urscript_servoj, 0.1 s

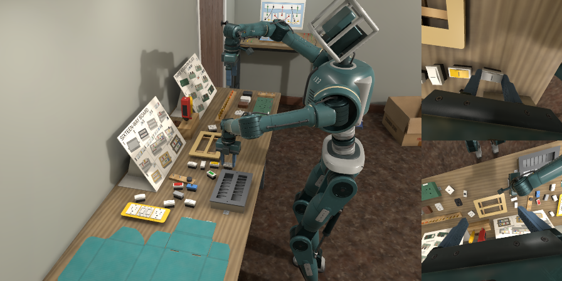R joints 119 12 -98 71 -63 98 -121, 490 -31 418, 0 0 -100, 0 100 0, 110. L joints 83 22 -114 84 -94 62 -31, 473 98 36, -1 -1 -100, -100 8 1, 44. Torso joints 475. Base. Camera 177 1482 1047, 23 -82 -53, -97 -26 -2
servoj([2.0718, 0.2097, -1.7042, 1.2320, -1.1004, 1.7105, -2.1192]) # right
rq_move(0) # right
servoj([1.4426, 0.3865, -1.9944, 1.4577, -1.6343, 1.0893, -0.5361]) # left
rq_move(154) # left
set_torso([0.475])
set_base([0.000, 0.000, 0.0000])

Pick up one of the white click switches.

servoj([1.4947, 0.4201, -1.9745, 1.5142, -1.6093, 1.1319, -0.5309]) # left
rq_move(185) # left
